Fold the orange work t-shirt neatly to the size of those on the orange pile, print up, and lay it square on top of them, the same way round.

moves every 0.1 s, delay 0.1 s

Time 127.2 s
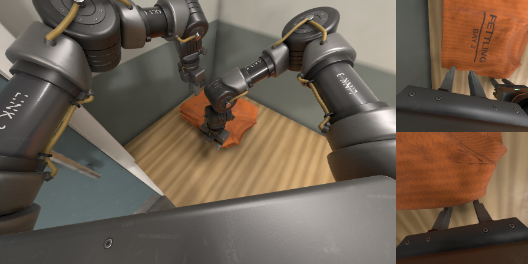C556 R516641328500600500578500437050e565536341 L495601375508599509565502424031e452523320 E492556

R504498505
R504498505
R503498504
R503499504
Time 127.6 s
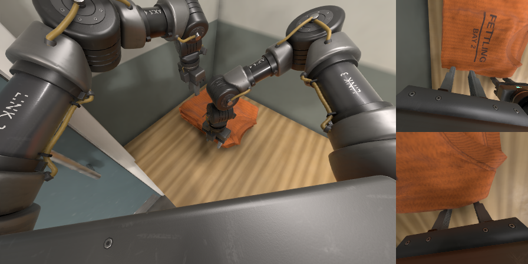C556 R518640330500600500577500437050e567536341 L495601375508599509565502424031e452523320 E492556

R504499504
R504499504
R504498504
R504498505
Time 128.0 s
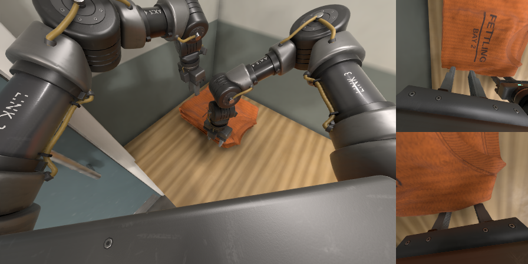C556 R519640332500600500577500437050e569535341 L496601375508599509565502424031e452523320 E492556

R504498505
R503498504
R503498504
R503499504
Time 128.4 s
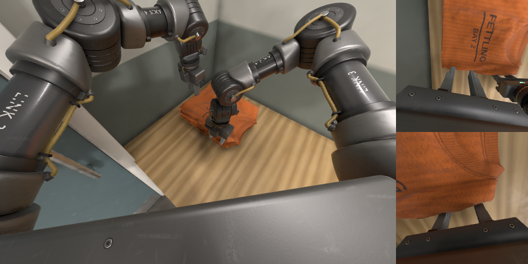C556 R521639334500600500578500437050e571535341 L495601375508599509565502424031e452523320 E492556

R503499503
hold
hold
R500500500
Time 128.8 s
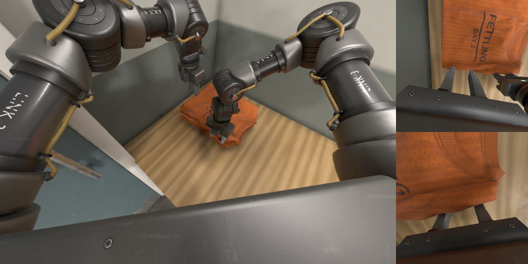C556 R522638335500600500578500437050e572534341 L495601375508599509565502424031e452523320 E492556

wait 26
R497500497
R493500493501500501500
R490499489
R488498485
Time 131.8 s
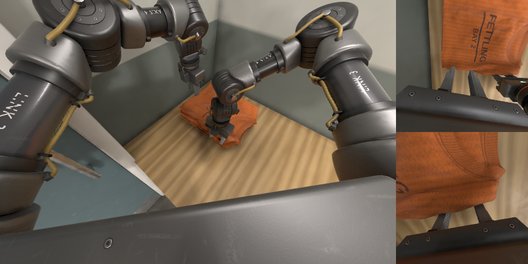C556 R521639334500600500577500437050e571535341 L495601375508599509565502424031e452523320 E492556

R489495483e485494500
R491491482
R493484483
R496479483
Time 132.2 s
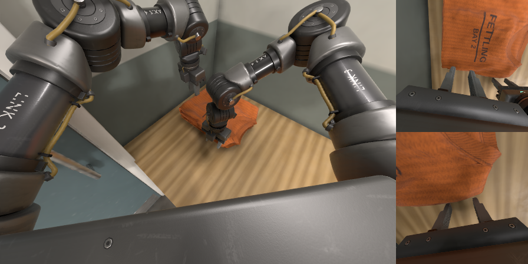C556 R516637327499600501577501437050e565533341 L496602375508599509565502424031e452523320 E492556

R500477484
R504477486
R506478486500501500500
R507480487500502500500
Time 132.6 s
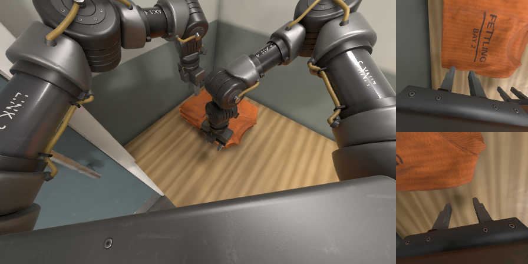C556 R516627321499600501578501437050e564525339 L496602375508599509565502424031e452523320 E492556

R508480487499502500500
R508480486499502500500
R508481486500502499500
R508483488500502499500e503481493
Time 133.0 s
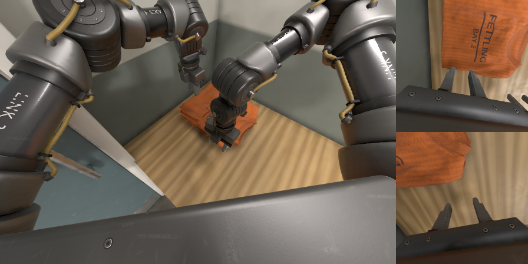C556 R519619315499600500576501435050e567518337 L496602375508599509565502424031e452523320 E492556

R506487490e503484494
R504491493500501500500
hold
R501499499
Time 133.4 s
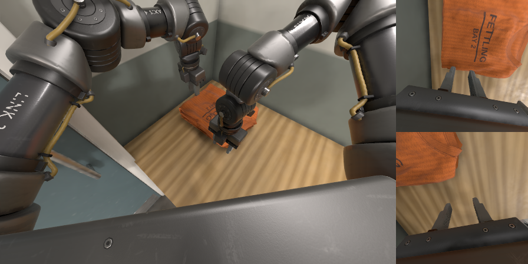C556 R522613311500600501574501433050e568511335 L496601375508599509565502424031e452523320 E492556

hold
hold
R500500502500502500540
R500500504500504500540
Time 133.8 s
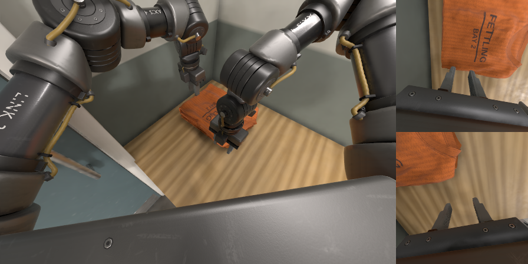C556 R522613311500600501574501433050e568511334 L496602375508599509565502424031e452523320 E492556

R501500506500506500540
R501500508500508500532
R502500510500510500500
R502500511500512500500
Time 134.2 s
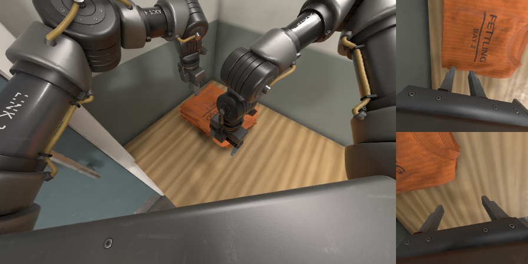C556 R522613313500600501568501427090e570512334 L496602375508599509565502424031e452523320 E492556

R502500513500514500500
R502501515500515500500
R503502515500516500500
R503502515500517500500
